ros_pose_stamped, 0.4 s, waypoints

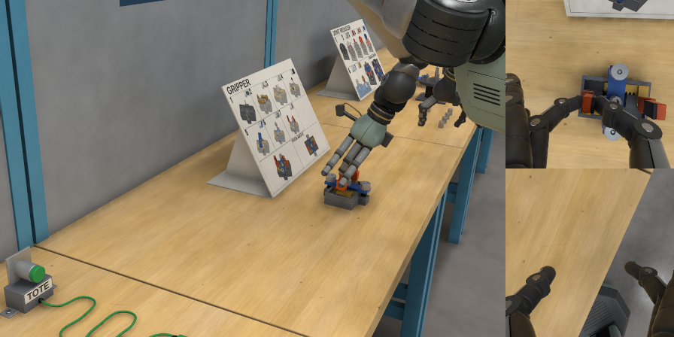R 501 -249 144, 34 -17 -92, -45 -89 0, 82, tips 0 -51 145, 23 101 131, 0 49 147, -23 103 129. L 418 132 96, 29 30 -91, 57 -82 -9, 7, tips 0 13 144, 23 -86 142, 0 -12 146, -23 -81 144. Base. Camera -632 969 619, 81 -45 -37, -47 -88 4
right_pose: {position: {x: 0.5013, y: -0.2494, z: 0.1440}, orientation: {x: 0.954, y: -0.228, z: 0.190, w: 0.046}}
right_gripper: {position: 0.0820}
right_thumb: {thumb_x: 0.0000, thumb_y: -0.0507, thumb_z: 0.1453}
right_index: {index_x: 0.0230, index_y: 0.1011, index_z: 0.1306}
right_middle: {middle_x: 0.0000, middle_y: 0.0491, middle_z: 0.1466}
right_ring: {ring_x: -0.0230, ring_y: 0.1028, ring_z: 0.1289}
left_pose: {position: {x: 0.4177, y: 0.1318, z: 0.0957}, orientation: {x: -0.934, y: -0.284, z: -0.187, w: 0.106}}
left_gripper: {position: 0.0074}
left_thumb: {thumb_x: 0.0000, thumb_y: 0.0127, thumb_z: 0.1439}
left_index: {index_x: 0.0230, index_y: -0.0855, index_z: 0.1422}
left_middle: {middle_x: 0.0000, middle_y: -0.0124, middle_z: 0.1457}
left_ring: {ring_x: -0.0230, ring_y: -0.0808, ring_z: 0.1442}
base: {forward: 0.0000, left: 0.0000, turn_left: 0.000}

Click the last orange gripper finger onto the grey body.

right_pose: {position: {x: 0.5011, y: -0.2499, z: 0.1441}, orientation: {x: 0.954, y: -0.228, z: 0.190, w: 0.045}}
right_gripper: {position: 0.0826}
right_thumb: {thumb_x: 0.0000, thumb_y: -0.0506, thumb_z: 0.1452}
right_index: {index_x: 0.0230, index_y: 0.1031, index_z: 0.1287}
right_middle: {middle_x: 0.0000, middle_y: 0.0494, middle_z: 0.1466}
right_ring: {ring_x: -0.0230, ring_y: 0.1027, ring_z: 0.1290}
left_pose: {position: {x: 0.4175, y: 0.1311, z: 0.0823}, orientation: {x: -0.934, y: -0.285, z: -0.187, w: 0.106}}
left_gripper: {position: 0.0000}
left_thumb: {thumb_x: 0.0000, thumb_y: -0.0086, thumb_z: 0.1322}
left_index: {index_x: 0.0230, index_y: -0.0886, index_z: 0.1402}
left_middle: {middle_x: 0.0000, middle_y: 0.0205, middle_z: 0.1257}
left_ring: {ring_x: -0.0230, ring_y: -0.0807, ring_z: 0.1443}
base: {forward: 0.0000, left: 0.0001, turn_left: 0.000}
